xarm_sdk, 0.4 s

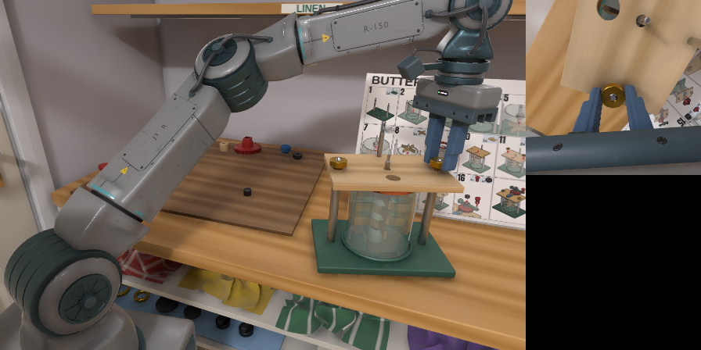R 308 -513 178, -1 0 -100, 84 54 0, 26. Base. Camera -258 -333 390, 89 17 -42, 19 -98 0
arm.set_servo_cartesian([308.4, -512.8, 178.5, -179.7, -0.3, 122.7])
arm.set_gripper_position(200)
base.move(0.0, 0.0, 0.0)

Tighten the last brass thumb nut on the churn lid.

arm.set_servo_cartesian([309.1, -512.0, 180.3, -179.7, 0.0, 151.1])
arm.set_gripper_position(311)
base.move(0.1, 0.0, 0.1)
